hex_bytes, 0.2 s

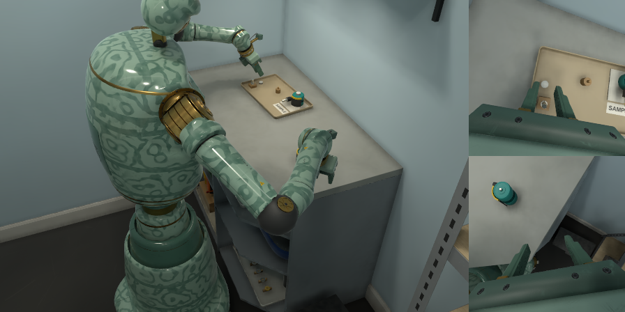R 239 911 1027, 18 91 37, 90 0 -44, 69. L 87 940 1777, 42 89 20, 43 0 -90, 30. Base. Camera 1790, -2 63 78, 100 2 0

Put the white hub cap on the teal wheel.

8008008008008008005F67F47FE83E800800800B99800800800
